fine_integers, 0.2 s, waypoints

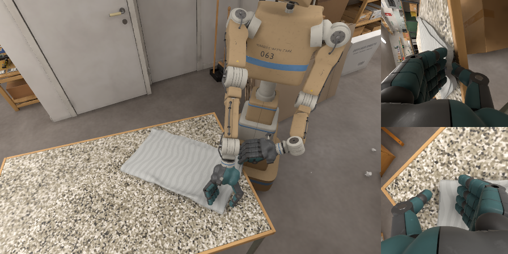R 791 -81 56, 47 8 -88, -9 -99 -13, 65, tips 0 -47 181, 43 44 183, 14 44 183, -14 44 183, -43 44 183. L 521 -44 54, 19 -87 -46, -12 44 -89, 3, tips 0 25 180, 43 -4 183, 14 -4 183, -14 -4 183, -43 -4 183. Camera 1260 -39 1049, -63 -25 -74, -35 94 -3
79133,-8139,5552,-29381,1822,-7279,6502,0,-4704,18055,4273,4378,18345,1424,4378,18345,-1424,4378,18345,-4273,4377,18345,52055,-4351,5398,-3136,25853,-15761,333,0,2519,17973,4273,-394,18306,1424,-395,18306,-1425,-395,18306,-4273,-393,18305

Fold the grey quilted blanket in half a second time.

78377,-8245,5153,-29476,1842,-6970,6613,0,-4762,18060,4273,4415,18348,1424,4415,18348,-1424,4415,18348,-4273,4516,18387,51613,-4152,5531,-2890,26035,-15922,0,0,2269,17877,4273,-272,18259,1424,-273,18259,-1424,-273,18259,-4273,-271,18258
